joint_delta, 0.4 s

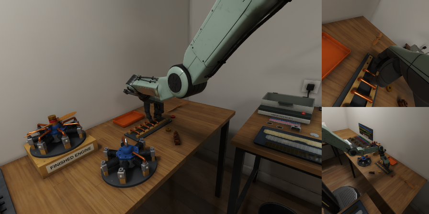R joints 12 34 51 -37 -79 84, 679 -241 52, 0 0 -100, 0 -100 0, 27, tips 19 33 148, 31 78 150, 8 78 150, -13 49 79. Torso joints 734. Base. Camera 51 380 475, 62 -68 -38, -75 -66 -5

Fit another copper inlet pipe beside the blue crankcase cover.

R500507463496524518487t500506500i500492500m500491500r500500499 B500500500
